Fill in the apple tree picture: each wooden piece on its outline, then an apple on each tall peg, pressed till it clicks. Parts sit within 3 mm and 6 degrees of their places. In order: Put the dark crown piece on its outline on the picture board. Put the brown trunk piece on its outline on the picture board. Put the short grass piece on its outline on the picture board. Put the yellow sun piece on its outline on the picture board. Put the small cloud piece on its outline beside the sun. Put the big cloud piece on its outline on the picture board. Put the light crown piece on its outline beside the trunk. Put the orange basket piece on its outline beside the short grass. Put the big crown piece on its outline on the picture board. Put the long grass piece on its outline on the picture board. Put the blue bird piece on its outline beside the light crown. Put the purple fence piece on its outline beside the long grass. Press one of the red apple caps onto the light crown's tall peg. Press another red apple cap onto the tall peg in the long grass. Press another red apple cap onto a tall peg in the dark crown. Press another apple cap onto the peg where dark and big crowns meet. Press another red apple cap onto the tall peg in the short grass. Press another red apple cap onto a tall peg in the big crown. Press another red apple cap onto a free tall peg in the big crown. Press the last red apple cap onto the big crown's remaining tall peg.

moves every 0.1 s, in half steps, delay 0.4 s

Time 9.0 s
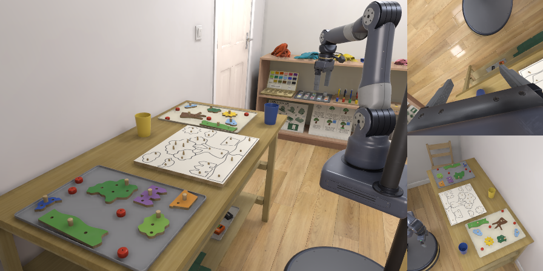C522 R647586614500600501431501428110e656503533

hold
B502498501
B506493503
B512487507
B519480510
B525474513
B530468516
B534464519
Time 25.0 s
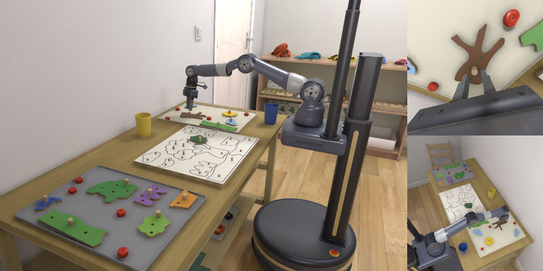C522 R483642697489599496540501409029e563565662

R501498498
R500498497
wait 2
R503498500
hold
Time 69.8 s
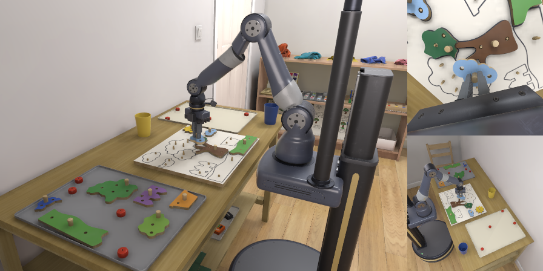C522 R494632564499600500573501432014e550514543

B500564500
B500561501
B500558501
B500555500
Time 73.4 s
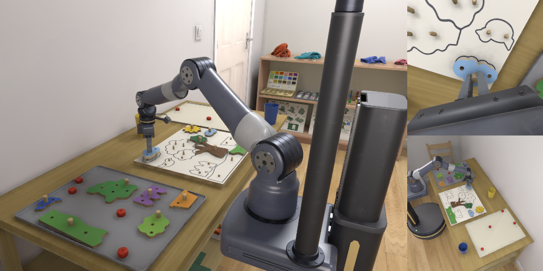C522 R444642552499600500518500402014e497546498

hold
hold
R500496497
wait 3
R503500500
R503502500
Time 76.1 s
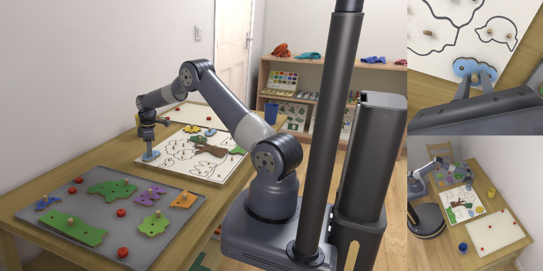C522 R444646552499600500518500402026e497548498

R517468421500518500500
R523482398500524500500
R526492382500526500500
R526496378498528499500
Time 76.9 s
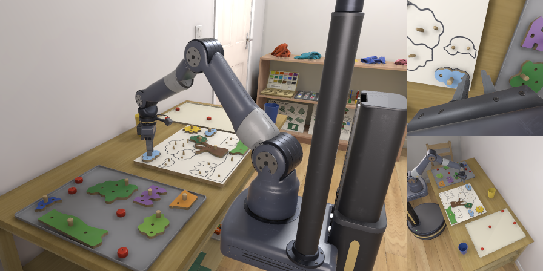C522 R449635529499600501500501400030e502528484

R529498374498528499500
R528498376498528499500
R528500379498528499500
R526504378498528499500
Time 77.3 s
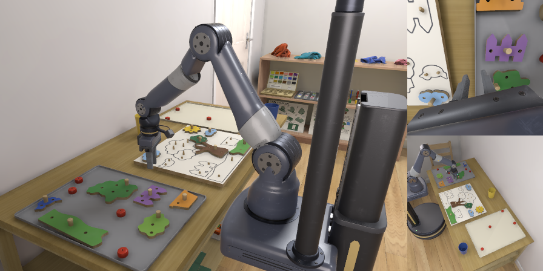C522 R454635502499600501479500402030e507518470

R524510384500528500500
R523524398499524502500
R520532418497518500500
R510526452498512499500
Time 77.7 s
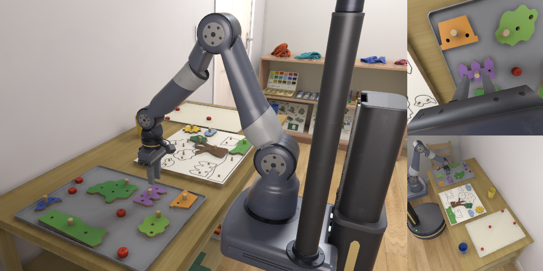C522 R460635475499600500459500409030e512512456

R504518475
hold
R500500500499500502500
hold
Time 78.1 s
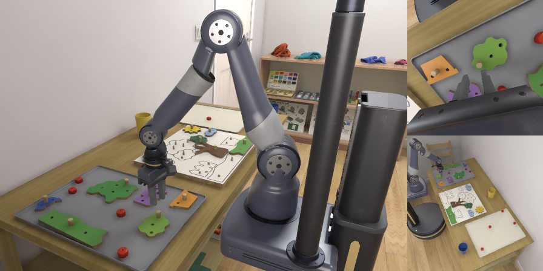C522 R465640453499600500443500418030e512510447

hold
hold
hold
R500500503
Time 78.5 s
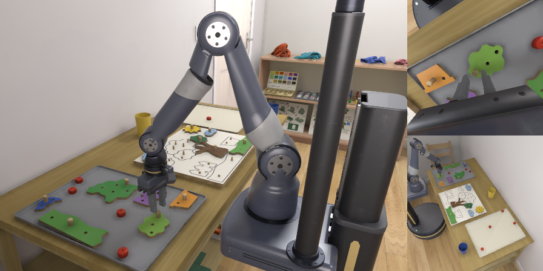C522 R466642449499600500441500419030e510511445

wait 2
R502506501
R502516501
R502524501
R502526501
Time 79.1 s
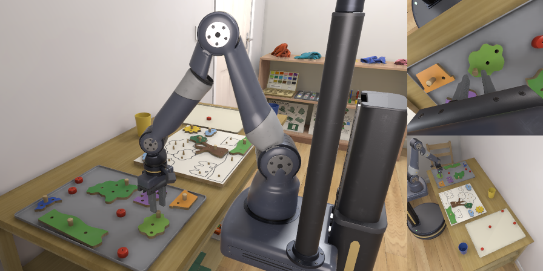C522 R465642450499600500441499419030e510511445

R502524501
R502518501
R502510501
hold
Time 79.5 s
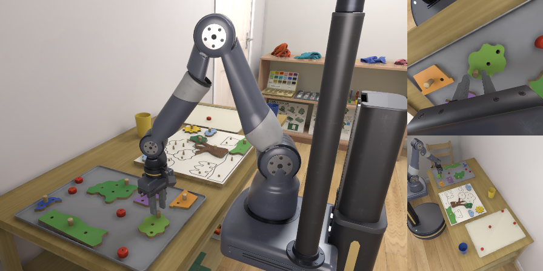C522 R465645450499600500441499419030e507513446

hold
R500500500500500500471
hold
hold
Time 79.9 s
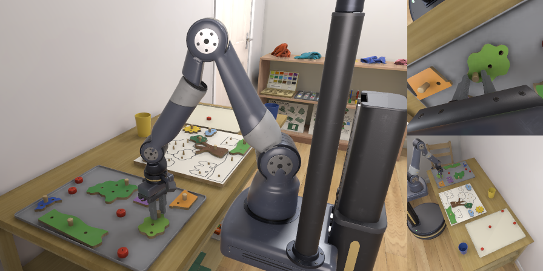C522 R465649450499600500441499419030e503515446

hold
hold
hold
R502490501
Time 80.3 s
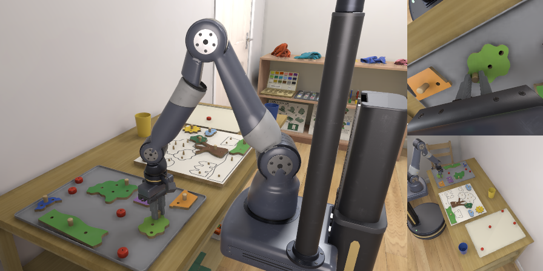C522 R465650450499600500441500419016e503515446

R502480501
R503462505
R506446515500502500500
R509440543
R512444574500504500500
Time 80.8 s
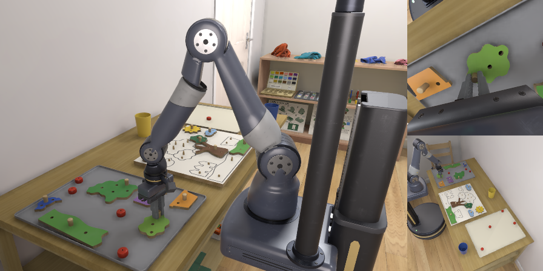C522 R465649450499600500441500419014e504515446

R519460605500506500500
R523480621500506500500
R524492632501506498500
R524498632501506498500
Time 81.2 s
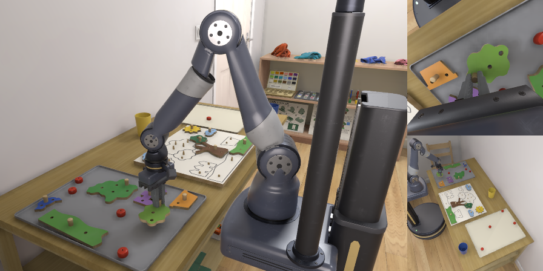C522 R466639454499600500441499420014e513510447

R525502635501506498500
R525502635501506498500
R523502634503506500500
R525502635502506501500
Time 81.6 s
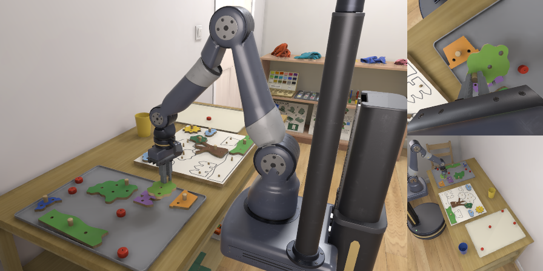C522 R470633479499600499437499422014e519509457

R525502635500506500500
R524500632501506498500
R523500634503506500500
R523502634502506501500
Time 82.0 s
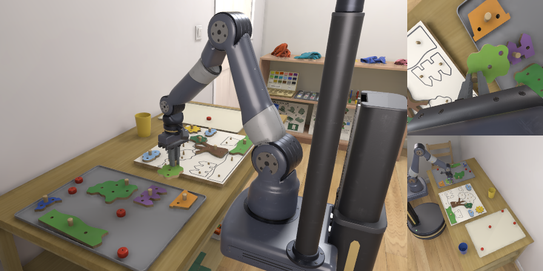C522 R475633508500600500433500425014e519512471

R521504630500506500500
R522506620501506498500
R515518589
R511530560503502500500
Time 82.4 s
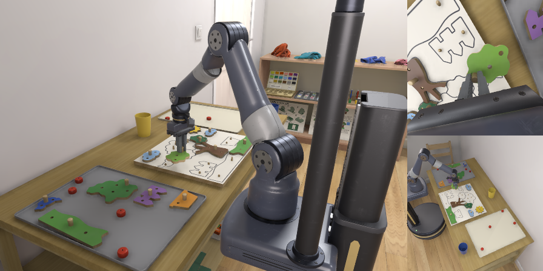C522 R481633541500600500430499429014e519522490

R505530529
R502520510
hold
R500502497
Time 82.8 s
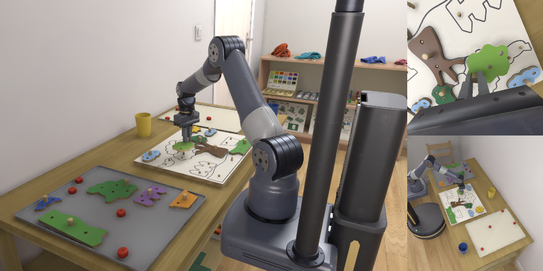C522 R485635562500600500427500431014e520531500

hold
hold
hold
hold
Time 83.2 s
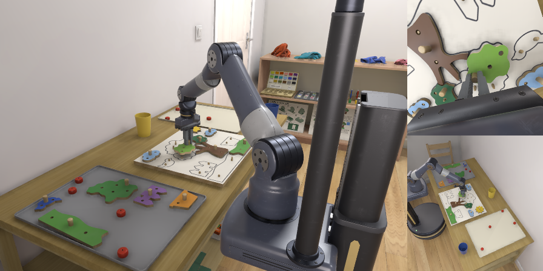C522 R486640567500600500427501431014e519535504

R501496498
R503496497
hold
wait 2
R501500498
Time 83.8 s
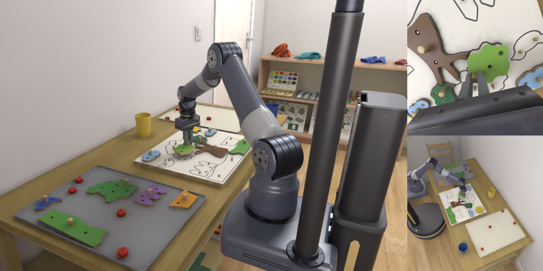C522 R486640566500600500427501431014e519535504

R500504497
R501506496
R503508497
R501510498
R501510498
R501510498
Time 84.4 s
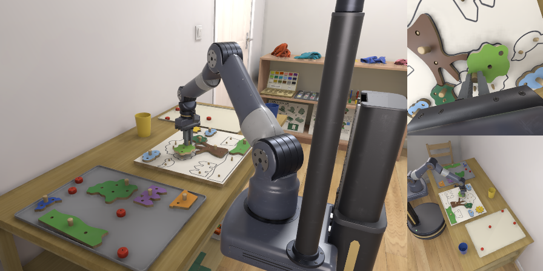C522 R486640566500600500427501431014e519535504

R501510498
R501510498
R501510498
R501508498
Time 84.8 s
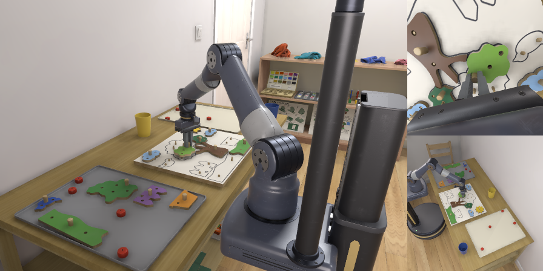C522 R486643566500600500427501431014e518536504

R501506498
hold
hold
R501498498
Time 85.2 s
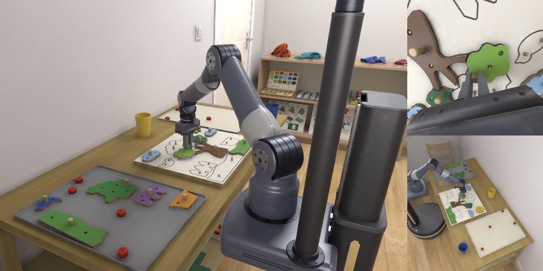C522 R486645566500600500427501431014e518537505

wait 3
R500498500500500500512
hold
R501500498
hold
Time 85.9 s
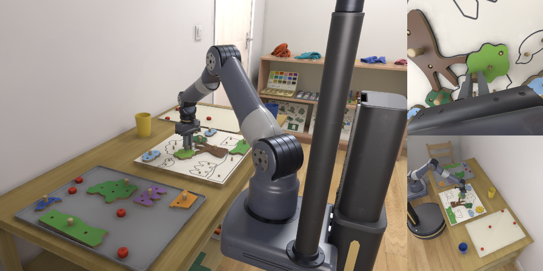C522 R486646566500600500427500432014e518537505

R501498498
R501492498
R501484496
R502470491
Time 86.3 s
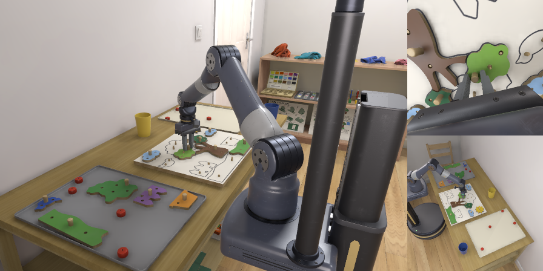C522 R486646566500600500427500431026e518537505

R501456480500498500504
R501454454500496500500
R500464423500494500500
R500480395500490500500
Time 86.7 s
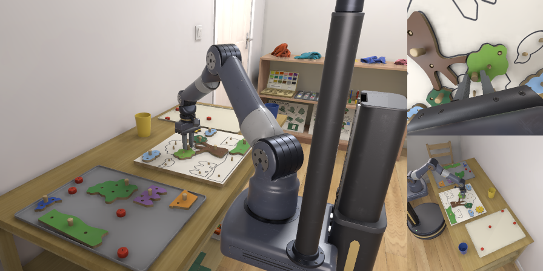C522 R486644565500600500427500432026e518536505

R500492379499488502500
R500496372499486502500
R502498370500486500500
R502498370500488500500
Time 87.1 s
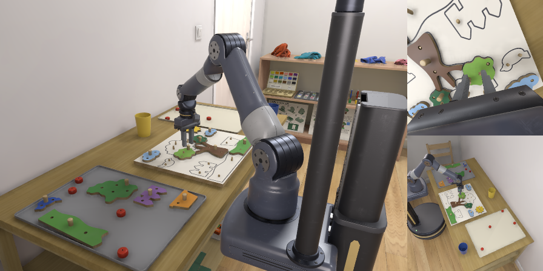C522 R486635553500600501430501429030e520527497

R502498370500488500500
R502498370497488500500
R500500372497488500500
R499504373500488500500
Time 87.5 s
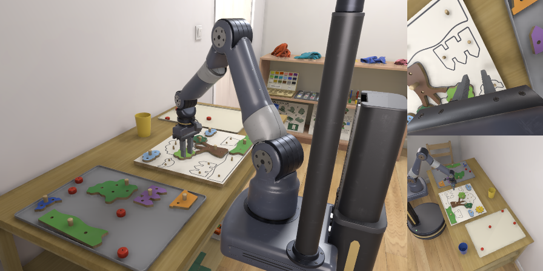C522 R485635526500600501437501422030e522516482

R501508378500488500500
R501520390499488502500
R500532410497490500500
R499532440497494500500
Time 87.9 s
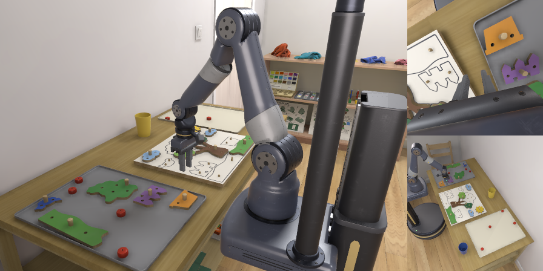C522 R485635494500600501445501416030e524508463

R498520470
R500508490
R501502498
R502500501500500500500
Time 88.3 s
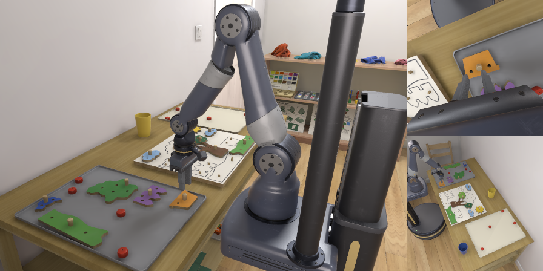C522 R485640475499600501451500413030e522507457

hold
R500500500
hold
hold
R500500503
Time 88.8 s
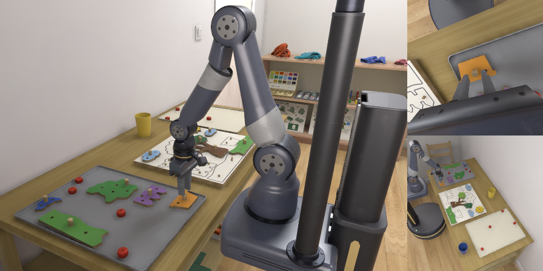C522 R485642473499600500452500412030e520508457

hold
R500500503
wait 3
R500506500
R500514500
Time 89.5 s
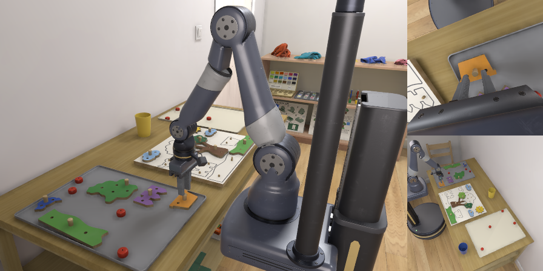C522 R485642473499600500452500412030e520508457

R500522500
R503526500
R502524501
R502518501
R500510500
R501504498500498500500
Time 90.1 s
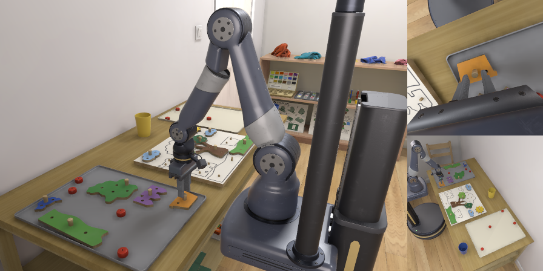C522 R485645473499600500452500412030e517510458

hold
hold
R502500501500500500471
hold
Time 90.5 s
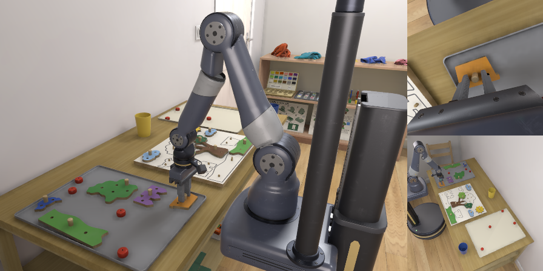C522 R485649473499600500452500412030e513512460

hold
hold
hold
hold
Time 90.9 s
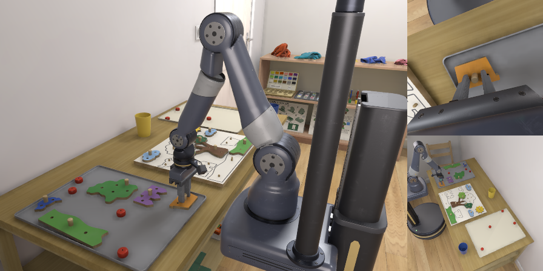C522 R485650473499600500453500412024e513512460

R500492500
R502482501
R503466503
R505452509
R513442531
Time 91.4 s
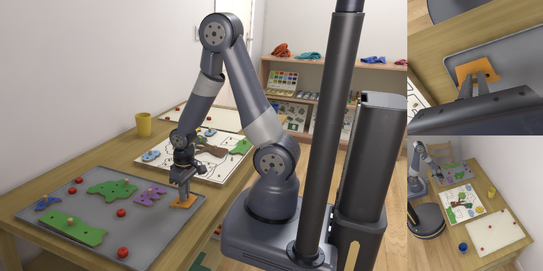C522 R485650473499600500453500412014e513512460

R525444556
R536458583
R545474603
R549488614
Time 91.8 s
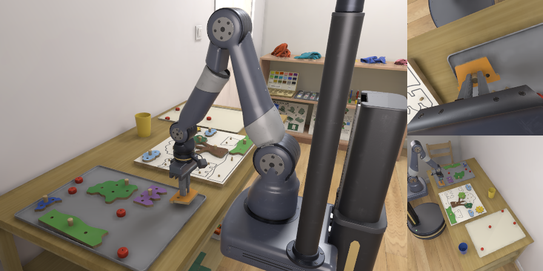C522 R485643474499600500453500412014e519509458

R551496618
R553502619
R553502619501502498500
R551502618
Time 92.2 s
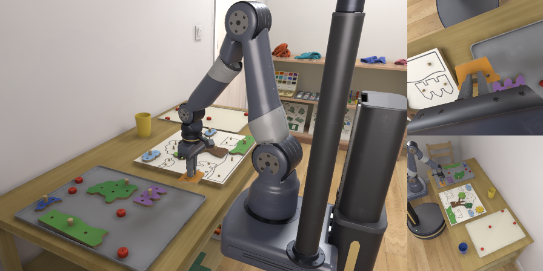C522 R492634491499600500452499412014e530506460

R550502617
R550502617
R550502620
R550502617
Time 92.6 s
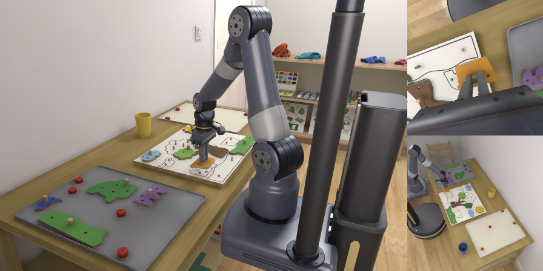C522 R504633516499600500452499412014e533508472

R551502618
R551502618
R549500614
R549500614
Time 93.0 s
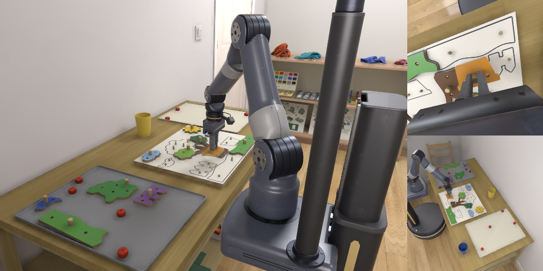C522 R515633542500600500452500412014e536514486

R549502614
R544508602501500498500
R536516586
R523528557
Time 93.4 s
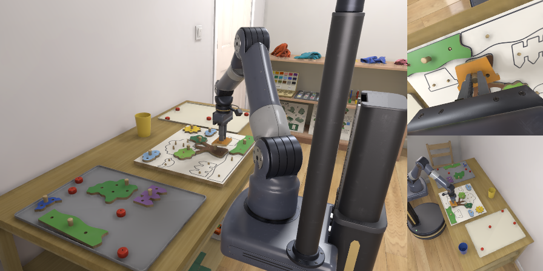C522 R526633567500600500452500412014e540524501

R513538528
R504532508
R500518500
R498506499
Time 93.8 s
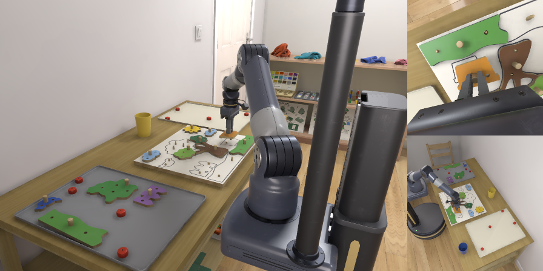C522 R535635590501600500452500412014e544539515

hold
hold
hold
hold
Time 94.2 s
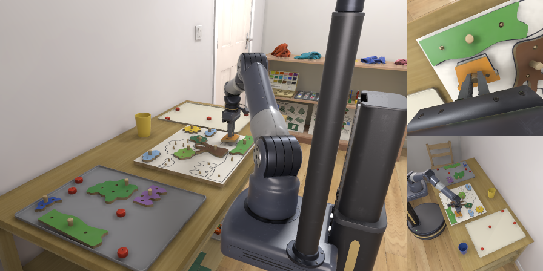C522 R537642594501600500452501412014e544545519

hold
R501496496
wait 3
R500500497
R501502496
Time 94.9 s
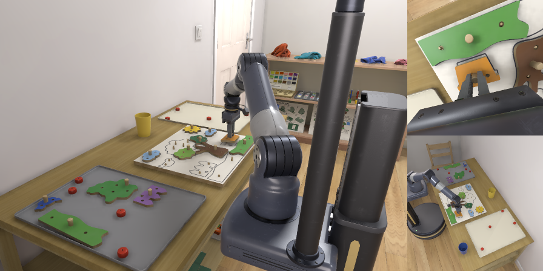C522 R537642594501600500452501412014e544545519

R501506496
R501508498
R501510498
R501510498
R500510497
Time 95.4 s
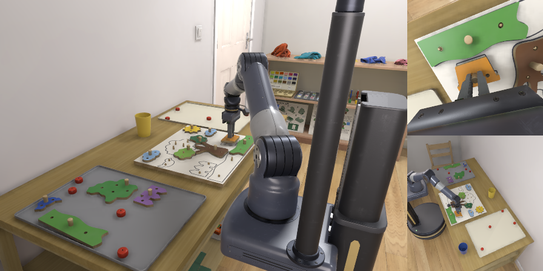C522 R537643593501600500452501412014e544544519

R500506497
hold
hold
R500498497500500500512
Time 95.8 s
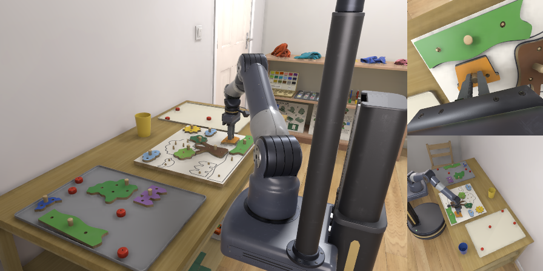C522 R537645593501600500452501412014e544545519

hold
hold
hold
R500496500
R500490500
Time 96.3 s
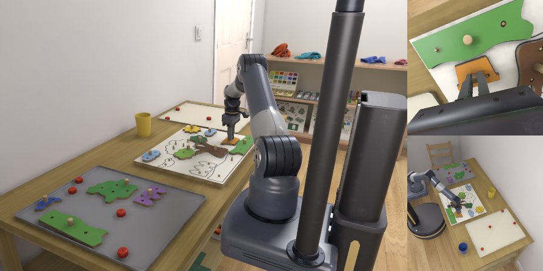C522 R537646593501600500452501413017e544546519

R498478496
R492460491500504500500
R478452477500510500504
R454460455500518500500
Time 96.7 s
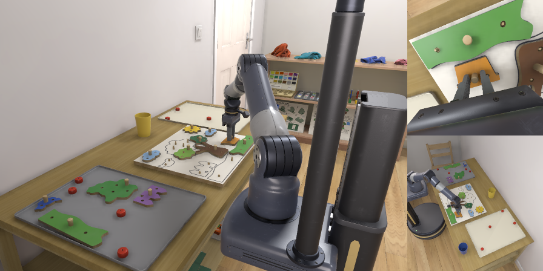C522 R537645593501600500452501413026e544546519

R429472432500528500500
R411486419500534500500
R404496412500536500500
R399498409500538500500
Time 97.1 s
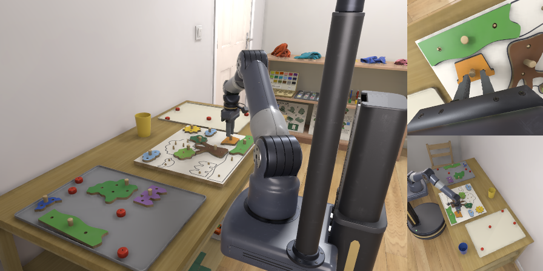C522 R535638591501600500449501414026e543541516

R400498407500540500500
R402498408499540502500
R403500410499538502500
R403498410499538502500
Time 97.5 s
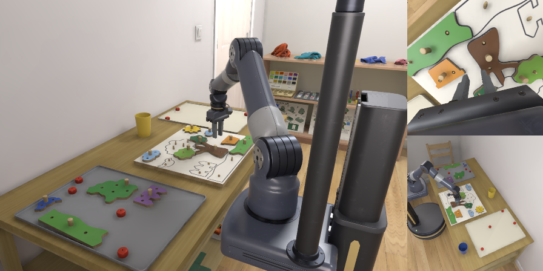C522 R517635575501600501430501429030e535530506

R402498408497540500500
R402498411500540500500
R401500410500540500500
R403498410499538502500
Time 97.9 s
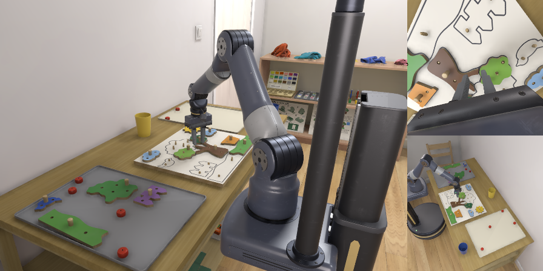C522 R495635555500600501412501452030e525524496

R401498410499538502500
R402498411499540502500
R402500411500540500500
R402502411502538501500
